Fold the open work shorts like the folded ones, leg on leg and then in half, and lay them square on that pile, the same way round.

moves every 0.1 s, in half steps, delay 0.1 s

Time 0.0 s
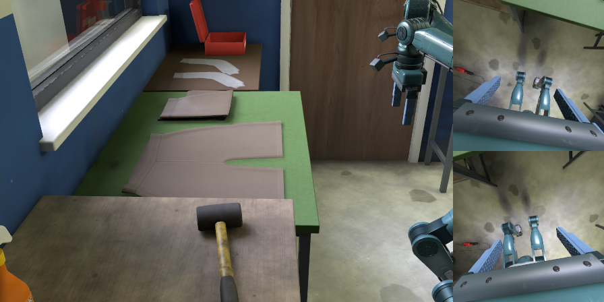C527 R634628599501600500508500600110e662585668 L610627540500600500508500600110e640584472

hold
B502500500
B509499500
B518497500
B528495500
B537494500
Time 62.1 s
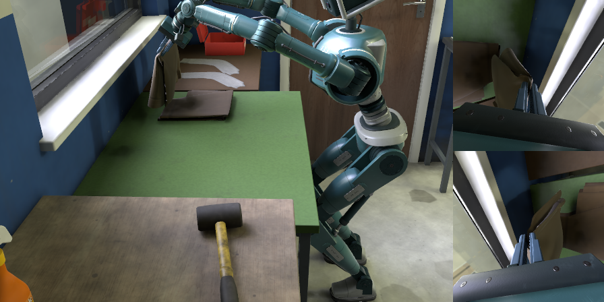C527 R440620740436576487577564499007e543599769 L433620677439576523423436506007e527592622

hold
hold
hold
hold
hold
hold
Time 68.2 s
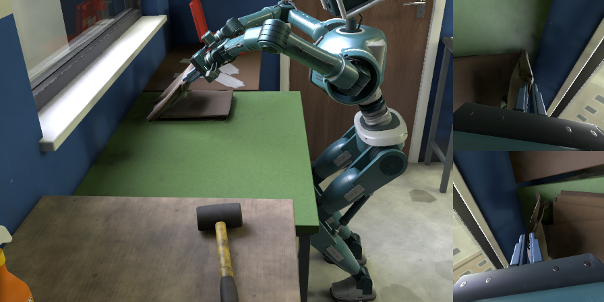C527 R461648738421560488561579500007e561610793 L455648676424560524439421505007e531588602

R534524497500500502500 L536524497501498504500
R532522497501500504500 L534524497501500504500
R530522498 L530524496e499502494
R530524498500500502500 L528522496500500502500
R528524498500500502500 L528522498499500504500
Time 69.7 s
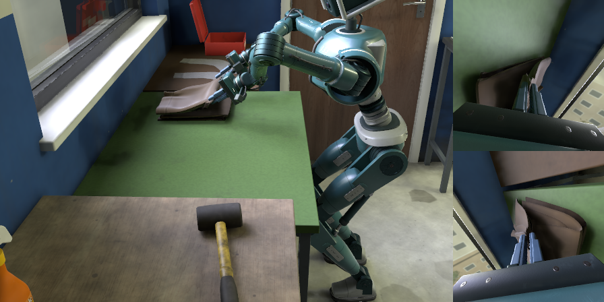C527 R484668736416553489554584500007e573622802 L478667674418553524447415504006e528596598

R520522497501500504500 L520522499
R518520497 L518520499501500504500
R518518499501500504500 L518518497
R516516498 L516518498501500504500
R514514496500498502500e513534504 L512514498e494510503
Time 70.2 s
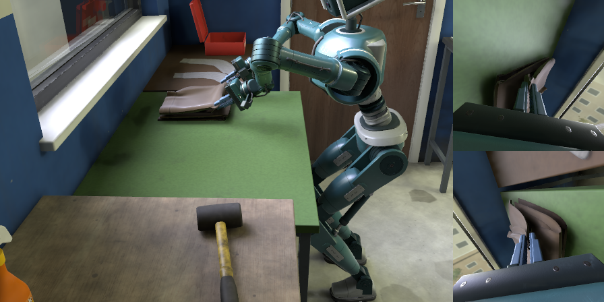C527 R489673736414551489551586501007e575626803 L483672674417550525449414504006e526600600

R510512499e519552507 L510512499e497504509
R509508503500500502500e517538506 L506506501e497504507
Re506512501
hold
L500500498
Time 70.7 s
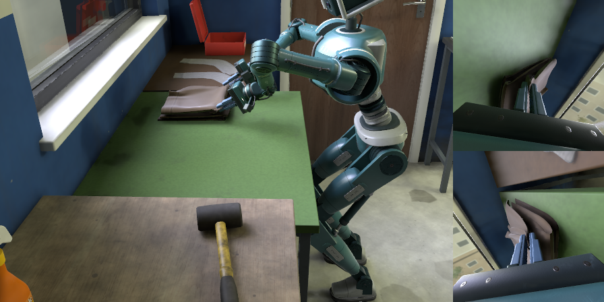C527 R491675736414550489550587501007e578633804 L484675674416549525450413504006e525602601

R500500500500500500510
R500498500 L500498500500500500505
R500498500500500500506 L500498500500500500509
R498496500 L500496500
R498496500500500500507 L498496500500500500507
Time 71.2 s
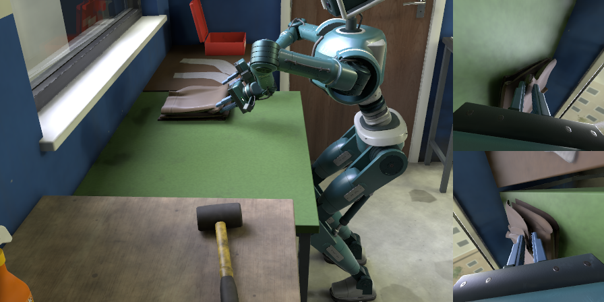C527 R491675736414550489550587501015e578633804 L484674674417549525450413504015e525602600

R498494500 L498494500
R500494500500500500514 L498494500500500500508
R500494500 L500494500
R498494500 L500494500
R500494500 L502494500
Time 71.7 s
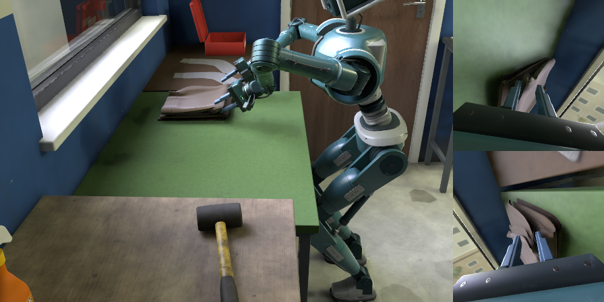C527 R490673736414550489550587501030e578633804 L484673674417549525450413504031e525601600

R504494499 L504496499
R512496500500500498500 L510496499
R516496500 L516496498
R522496497500500498500 L522496499500500498500
R524494496500500498500 L524496498
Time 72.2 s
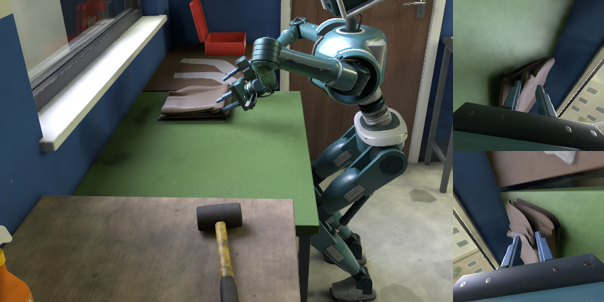C527 R493672736414550489551586501030e579632804 L487671673417549525450414504031e526600599

R526494496499500496500 L526494498499500496500e505486505
R526494498 L526494496
R526494498499500496503 L526494496499500496500
R524494498499500496500 L524494498499500496503
R520488497499500494500 L522488499499500494500
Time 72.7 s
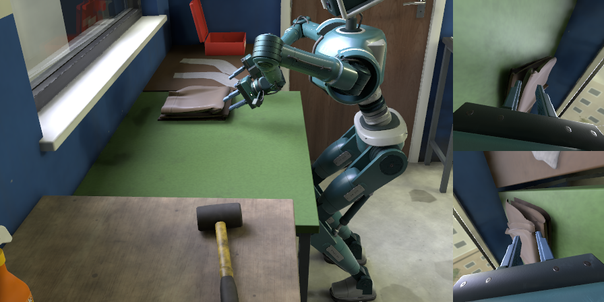C527 R500670735416553489553585501033e583631806 L493670673418552525447415504031e527598600

R518484497499500490500 L520484499499500490500
R518478497498500486500 L518476497498500486500
R518470499499500482500 L518470497497500482500
R516466498499500480500 L516466498497500480500
R512464498497500478500 L510466499497500478500
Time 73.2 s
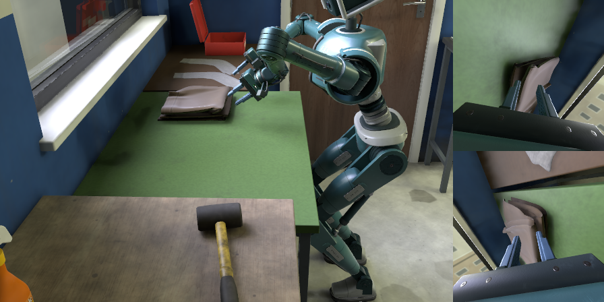C527 R505665735423562488563578500033e585628806 L499664672425562524438422505034e530592597

R506466499497500478500 L504466499499500478500e530466481
R500468500499500480500 L502466502499500480500
R496468499499500480500 L498466500499500480500
R494466499497500478500 L494466501497500478500
R494464499497500478500 L492466501497500478500
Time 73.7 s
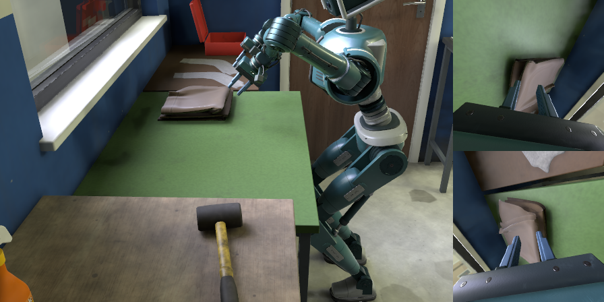C527 R505656734436576487576564499033e581623805 L499655672438575523424436506034e537584592

R494464501497500478500 L494466501499500478500
R492468501499500480500 L494466501499500480500
R492470501499500480500 L492468501497500480500
R494472501497500482500 L492472501497500482500
R494476501498500486500 L494478501500500486500
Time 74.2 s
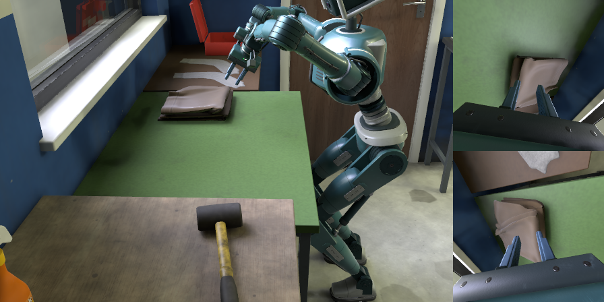C527 R503647735452586486587548498033e574618802 L497646673454586521413451507034e539582590

R496484499499500490500e489482492 L496484501500500490500
Re495486495
R500498500
hold
R500500500500500502497
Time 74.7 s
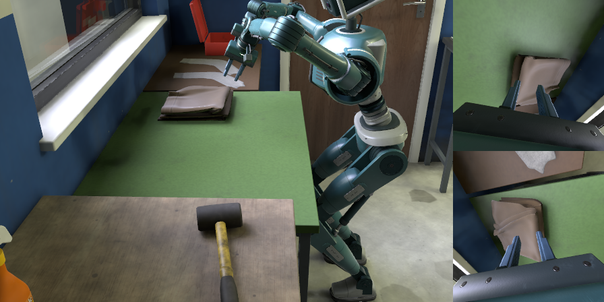C527 R503644735457589485590543497033e571614800 L497644673459589521410457507034e539583589

R487502496502502500497
R470504488502502500495
R455506480502504500500
R444508476504506499497
R435510473504508499500
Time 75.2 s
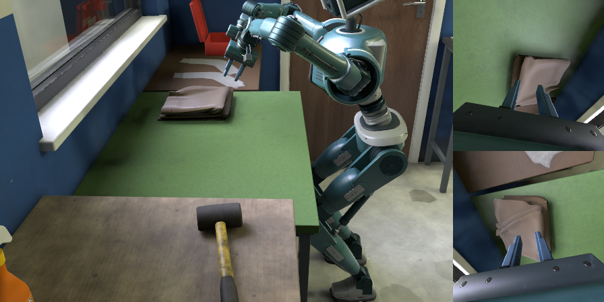C527 R496645732457589488590543496024e566614797 L497644673459589521410457507034e539583589

R431510470504508501496
R427510469504506501500
R424510467504506501497
R423512469504506499500
R425512469504506499497
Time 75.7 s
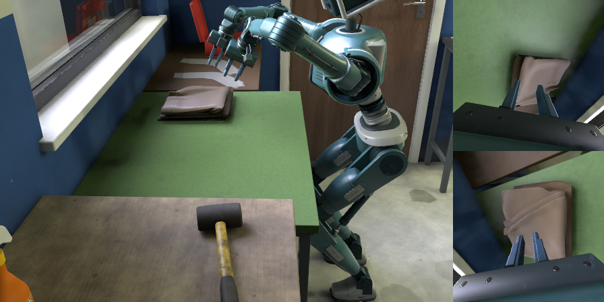C527 R477648723456590494590543492017e550612784 L497644673459589521410457507034e539583590

R429514470504506501500
R435514471504504501497
R438516475504502501500
R440518477504500501500
R442524476
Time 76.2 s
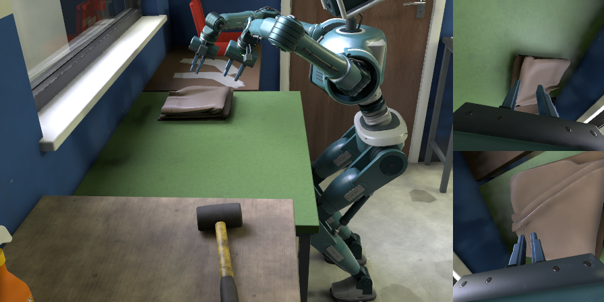C527 R459652715457590499590543491011e538612768 L497644673459589521410457507034e539583590

R444528478504500501496
R446532478
R446534478504500499500
R448532479
R453532481504500501495
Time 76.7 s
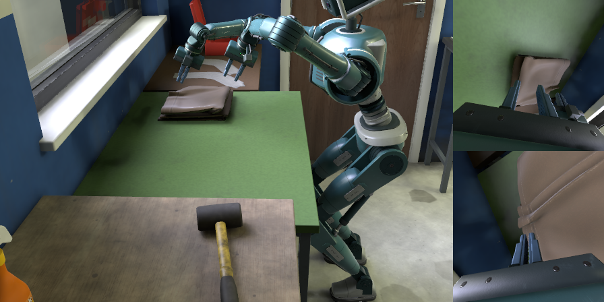C527 R445660709457590502590543492005e531616752 L497644673459589521410457507034e539583590

R459528484
R465526485
R474516492
hold
R498500500
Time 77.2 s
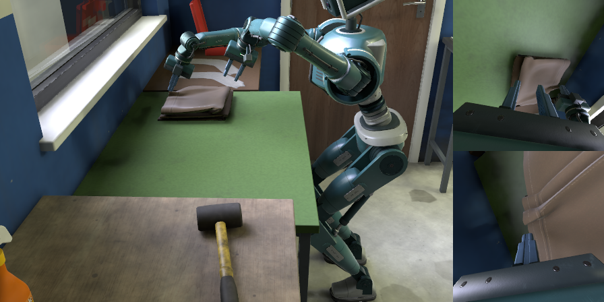C527 R436666705457590503590543492000e527621736 L497644673459589521410457507034e539583590

R500500500502500500500
hold
hold
R500500502
R500508502
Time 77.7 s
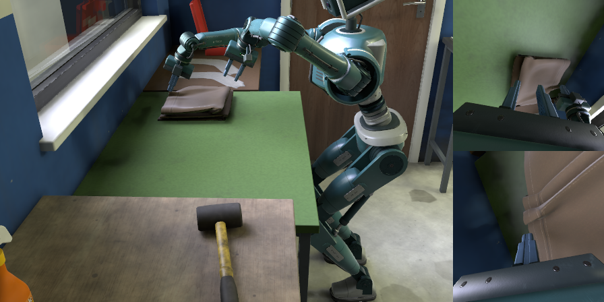C527 R436666705457590504590543493000e527621735 L497644673459589521410457507034e539583589

R498516502
R499524504
R499524504
R499522506
R499518506
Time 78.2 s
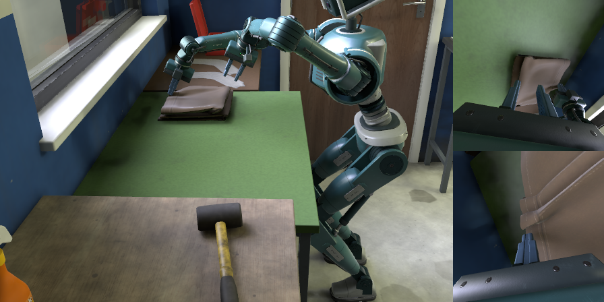C527 R435671706457590504590543493000e527623736 L497644673459589521410457507034e539583589

R500510510
R502504512
R502500516
R503500520
R502500524
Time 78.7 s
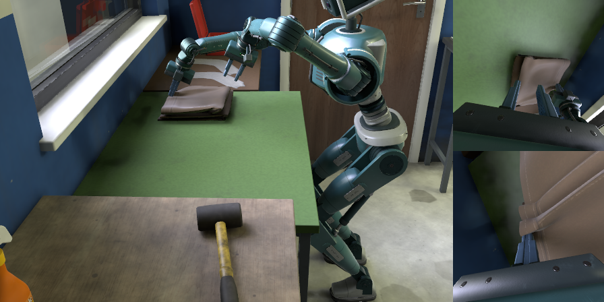C527 R436673709457590504590543493000e527624739 L497644673459589521410457507034e539583589

R501500522
R501500522
R503502518
R503502518
R500504516
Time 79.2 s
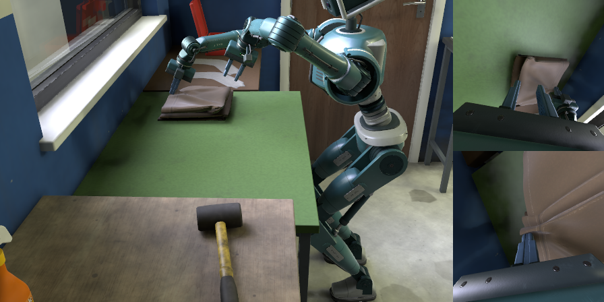C527 R436673715457590504590543493000e528624744 L497644673459589521410457507034e539583589

R500504514
R502506514
R502506512
R501508508
R501510506
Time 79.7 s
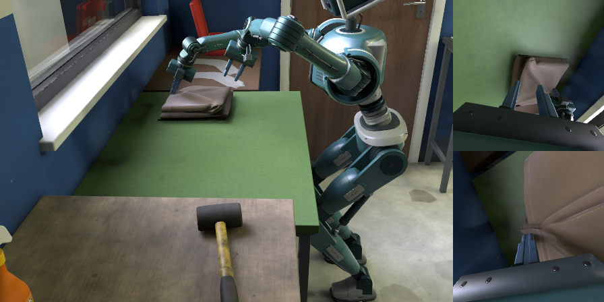C527 R436674718457590504590543493000e529625747 L497644673459589521410457507034e539583589

R501512506
R501512504
R501510504
hold
R500506502500500500500
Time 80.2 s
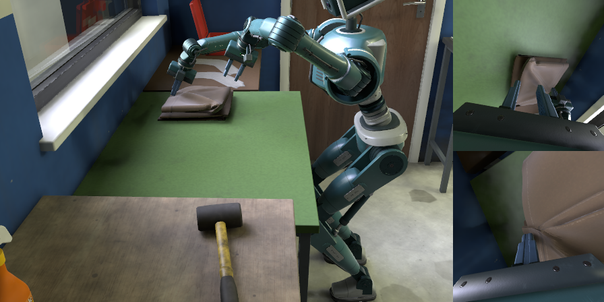C527 R437676719457590503590543493000e529626748 L497644673459589521410457507034e539583589

hold
hold
R498504500
R497502496
R499502494
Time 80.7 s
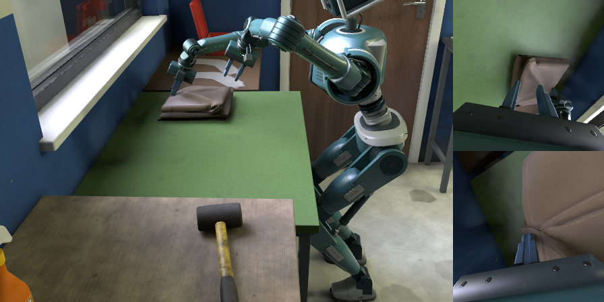C527 R436676719456590503590544493000e529626748 L497644673459589521410457507034e539583589

R499502492
R500504490
R500504488
R500502488
R500502488
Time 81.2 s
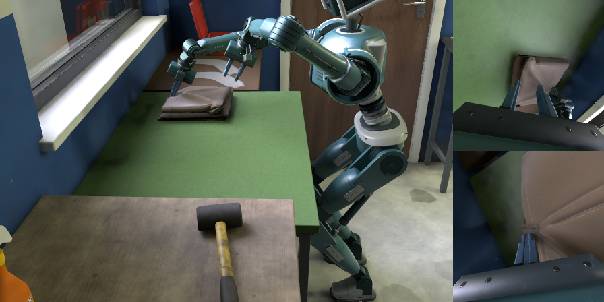C527 R436676717456590504590544493000e529626747 L497644673459589521410457507034e539583589

R500504488
R500504488
R500504490
R499502492
R499502494
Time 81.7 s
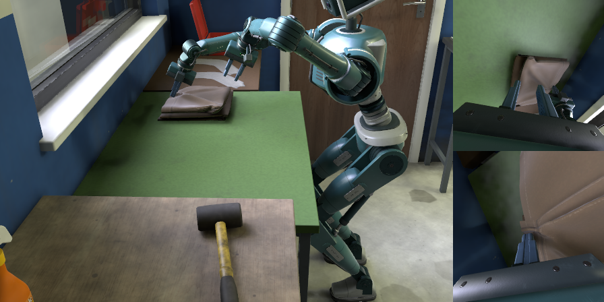C527 R436676715456590504590544493000e528626745 L497644673459589521410457507034e539583589

hold
hold
R501504494
R501504492
R500504490
R498504488
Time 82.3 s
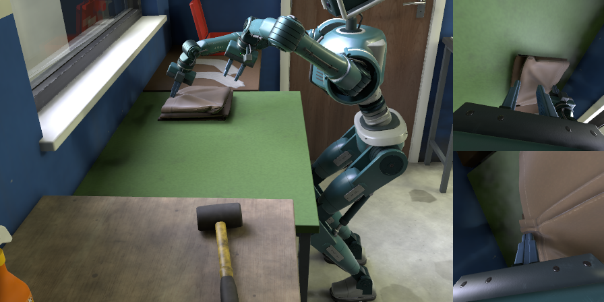C527 R436676715456590504590544493000e528626745 L497644673459589521410457507034e539583589

R498504488
R500504486
hold
R501502492
hold
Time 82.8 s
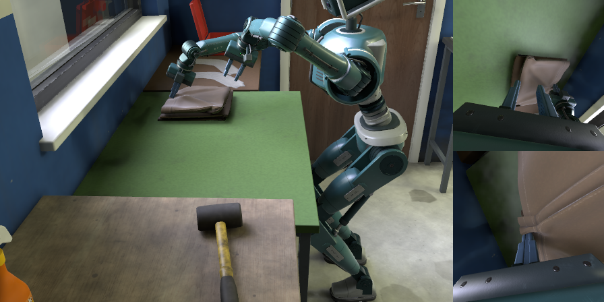C527 R436676713456590504590544493000e528626743 L497644673459589521410457507034e539583589

hold
R501498496
R501490496
R504478497
R506468499
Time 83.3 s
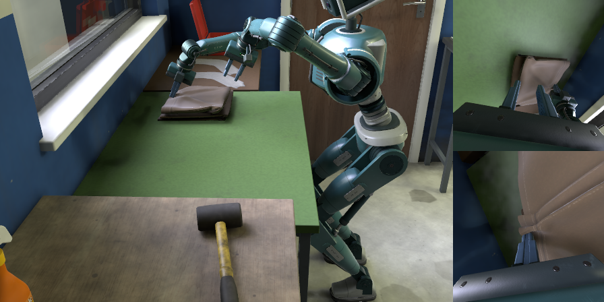C527 R436675712457590504590543493000e528625743 L497644673459589521410457507034e539583589

R506462501
R509460503500500500510
R515462506500500500509
R522458511500500500515
R529456518
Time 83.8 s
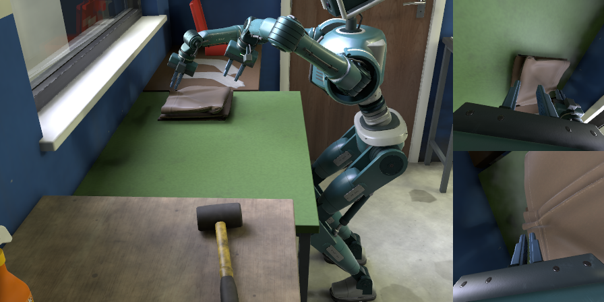C527 R439665713456590504590544493009e529620746 L497644673459589521410457507034e539583589

R535454521500500500509
R540454522
R540456524500500500508
R536462523
R527468518
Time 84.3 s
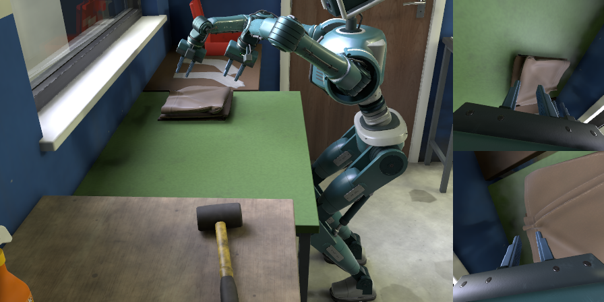C527 R449653719456590504589544493030e533614759 L497644673459589521410457507034e539583589

R516482510
R507494503500500498500
hold
hold
hold
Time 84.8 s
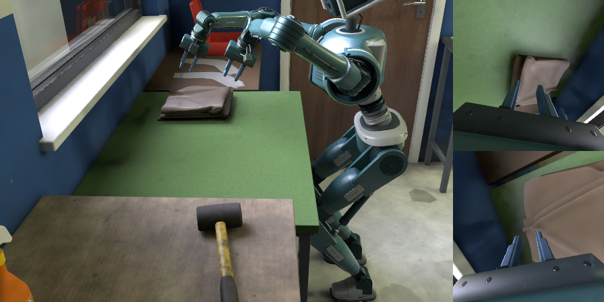C527 R452650721457590504590543493030e536612763 L497644673459589521410457507034e539583589

hold
R498502500
hold
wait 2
R518496501498498500508 L506498497500500500508e506492499
R537492505498498498516 L512494496500500498516
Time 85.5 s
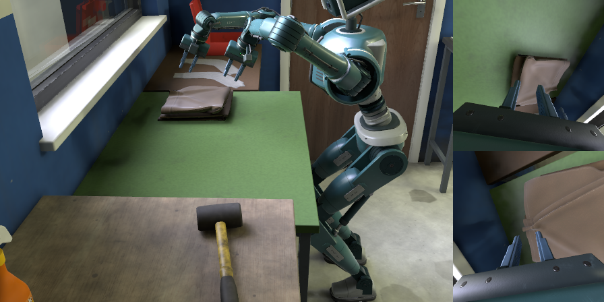C527 R452650721457590503590543493030e535612762 L497644673459589521410457507034e539583589

R552486510497498496500 L518490495
R558486510495498497513e531488546 L519492495499500496514
R564484511495498497500 L519492495499500496500
R571482512495498495508 L521488495499500496507
R575482513495496495500 L523488492499500494500
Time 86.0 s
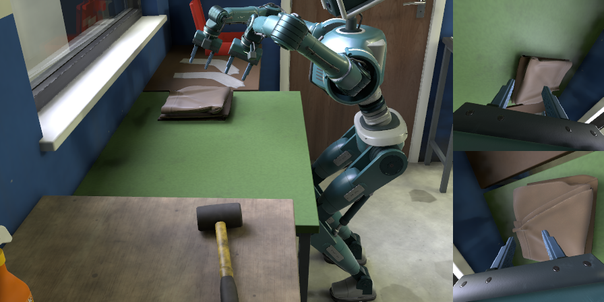C527 R467646723459591500591541493059e542610773 L501641671461590521409459507061e541581588

R579482514495496495508 L525488492499500494508
R583480514495496495500 L525488494499500494500
R585480514495496495508 L525488494499500496508
R585478514493496493500 L525488492499500496500
R585480514493496493508 L525486492499500494507
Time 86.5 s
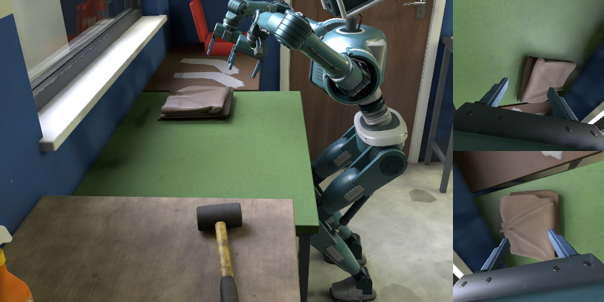C527 R488641727462592494593537495078e553609786 L508638670465591521407463507080e543580586

R583480514495496495500 L525486492499500494500
R581480514495496495508e551494533 L525488492499500494508
R579480512495498495500 L523488492
R574482511495498495508 L521490495499500496507
R568484510495496495500 L519490495499500496500e512492496
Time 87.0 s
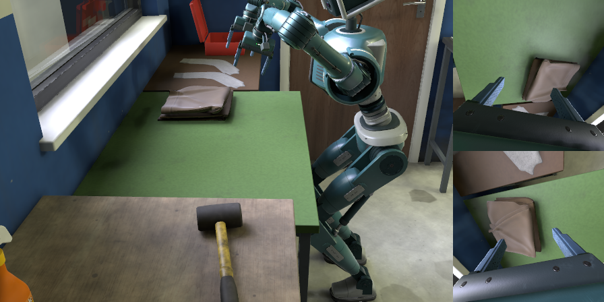C527 R509636731466593488594533496099e566609796 L514635668469593521406467507099e546579583

R560484511495496495508 L519492495499500496508
R554486510 L516492496499500496500
R544488508497498496500 L514492496
R525494504
hold
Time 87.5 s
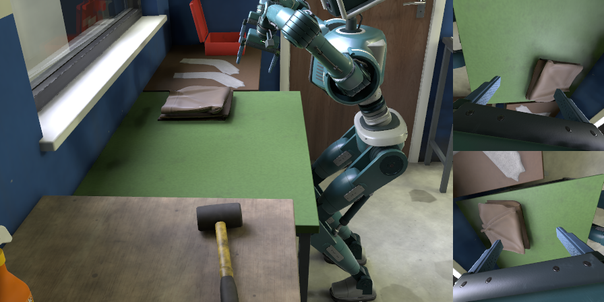C527 R524633734470594485595530497110e576610801 L519632667472594520405470507110e548578582

hold
hold
hold
hold
hold
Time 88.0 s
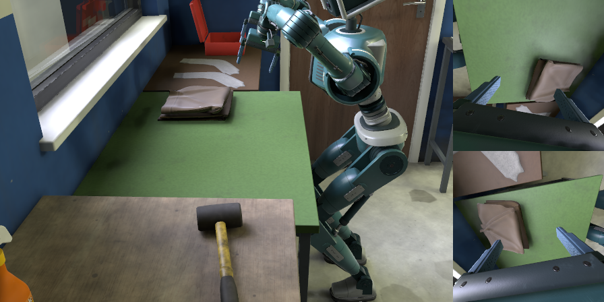C527 R524632734470594485595530497110e576611801 L519632667472594520405470507110e548578582

hold
hold
hold
hold
hold
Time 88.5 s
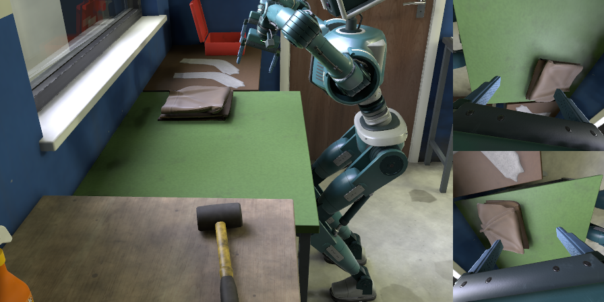C527 R524633734470594485595530497110e576611801 L519632667472594520405470507110e548578582

done
